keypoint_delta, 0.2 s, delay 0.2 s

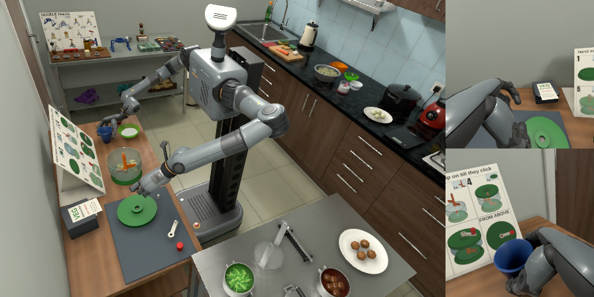R -530 1045 1212, -10 65 -75, -99 0 13, 53, tips 17 10 124, 27 81 124, 6 79 124, -14 43 56. L -210 865 712, -38 88 30, 62 0 78, 21, tips 17 -20 107, 26 -72 109, 6 -44 75, -13 -40 66. Base. Camera 1892, 8 66 75, 99 -12 0

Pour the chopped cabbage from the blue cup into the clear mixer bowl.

R500500500485499501515499497t500505500i500497500m500497500r500500500 L500500500t500499501i500500500m500500500r500500500 B500500500
